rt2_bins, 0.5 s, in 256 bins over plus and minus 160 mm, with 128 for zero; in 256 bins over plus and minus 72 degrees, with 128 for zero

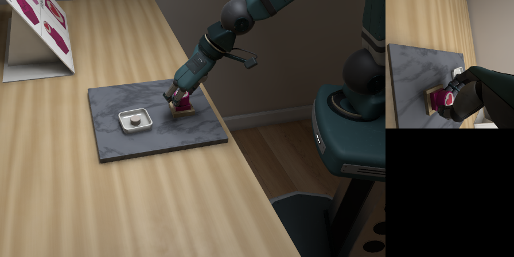R 505 94 64, 23 -39 -89, 64 75 -17, 31, tips 16 25 124, 21 72 125, 4 71 125. Camera 418 901 628, 5 -77 -64, -99 -11 5

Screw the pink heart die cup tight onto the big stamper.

0 130 127 128 159 160 53 212 127 127 129 128 128 128 128 126 128
